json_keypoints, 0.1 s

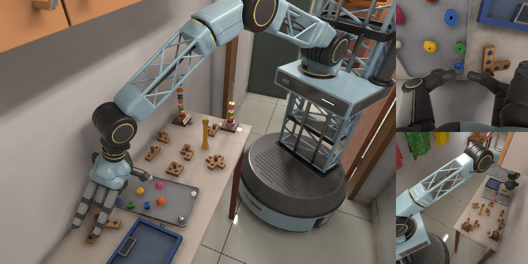R 990 24 730, 21 -8 -97, 78 62 12, 21, tips 0 -24 158, 30 123 159, 0 21 160, -30 123 159. Base. Camera 1022 551 1357, -42 -65 -63, -84 55 -1
{"arm": {"points": [964.9, 33.5, 846.6, 973.8, 11.0, 727.3, 1006.1, 36.6, 732.0], "thumb": [0.0, -23.6, 158.0], "index": [30.3, 122.9, 158.7], "middle": [0.0, 21.1, 159.5], "ring": [-30.3, 122.7, 158.8]}, "base": [0.0, 0.0, 0.000]}

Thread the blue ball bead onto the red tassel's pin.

{"arm": {"points": [962.2, 33.0, 841.4, 971.2, 10.5, 722.0, 1003.4, 36.1, 726.8], "thumb": [0.0, -23.6, 157.4], "index": [30.3, 125.8, 156.5], "middle": [0.0, 21.4, 159.5], "ring": [-30.3, 124.5, 157.3]}}
